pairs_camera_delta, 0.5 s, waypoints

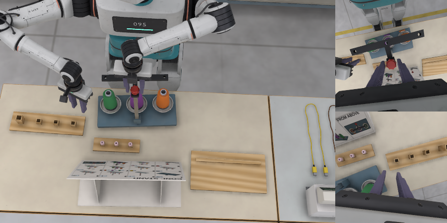R -368 -19 1697, -8 49 87, -89 -43 16, 36. L -124 -85 1541, -3 42 91, 100 8 0, 42. Base. Camera 1677, 4 -42 -91

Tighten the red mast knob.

R: position x=+0 y=+0 z=+0 | L: position x=+0 y=+0 z=-1 rotation rx=+0.2 ry=-0.1 rz=+0.2 grip=-42 | base forward=+0 left=+0 turn_left=+0.0
